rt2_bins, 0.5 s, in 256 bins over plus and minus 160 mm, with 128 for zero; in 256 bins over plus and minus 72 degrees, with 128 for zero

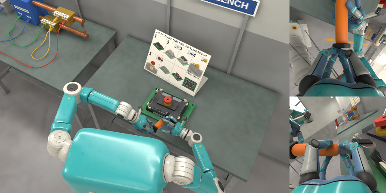R 393 -144 112, 38 92 10, 26 -1 -96, 27, tips 0 -26 122, 13 0 121, 0 15 122, -29 0 122. L 287 -92 172, -4 -66 -75, 78 -49 39, 0, tips 0 4 124, 5 0 123, 0 -5 122, -6 0 124. Base. Camera -403 -251 1522, 55 14 -82, 20 -98 -4

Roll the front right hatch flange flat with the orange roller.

0 130 127 128 128 128 128 229 128 128 128 128 128 128 128 128 128 128 128 128 132 127 126 128 128 128 255 128 128 128 128 128 128 128 128 128 128 128 128 128 128 128
